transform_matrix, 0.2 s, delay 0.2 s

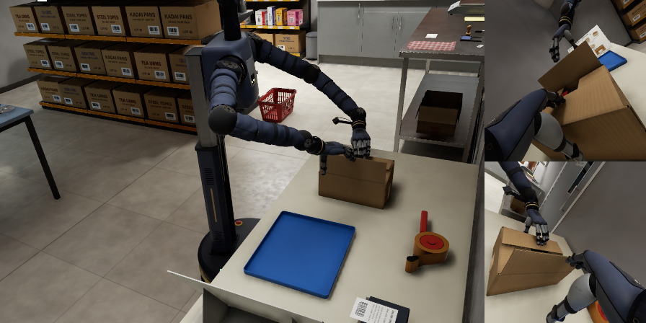R 487 -287 979, 23 18 -96, 77 56 29, 96, tips 15 -12 123, 21 105 124, 4 106 125, -13 107 122, -28 104 103. L 570 -45 875, 3 -46 -89, -6 88 -47, 96, tips 15 12 123, 21 -102 125, 4 -106 126, -13 -107 122, -28 -104 102. Base. Camera 503 -1657 1786, -24 84 -49, 97 22 -9
right matrix: -0.590 0.773 0.230 0.487 0.807 0.562 0.180 -0.287 0.010 0.293 -0.956 0.979; gripper: 0.096; thumb: 0.015 -0.012 0.123; index: 0.021 0.105 0.124; middle: 0.004 0.106 0.125; ring: -0.013 0.107 0.122; little: -0.028 0.104 0.103
left matrix: -0.998 -0.062 0.027 0.570 -0.067 0.883 -0.465 -0.045 0.005 -0.465 -0.885 0.875; gripper: 0.096; thumb: 0.015 0.012 0.123; index: 0.021 -0.102 0.125; middle: 0.004 -0.106 0.126; ring: -0.013 -0.107 0.122; little: -0.028 -0.104 0.102
base: 0.000 0.000 0.000

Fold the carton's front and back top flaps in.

right matrix: -0.631 0.739 0.236 0.486 0.776 0.599 0.196 -0.287 0.004 0.307 -0.952 0.961; little: -0.028 0.105 0.102
left matrix: -0.998 -0.063 0.027 0.570 -0.069 0.888 -0.455 -0.043 0.004 -0.455 -0.890 0.871; gripper: 0.085; index: 0.021 -0.091 0.128; middle: 0.004 -0.107 0.125; little: -0.028 -0.104 0.103
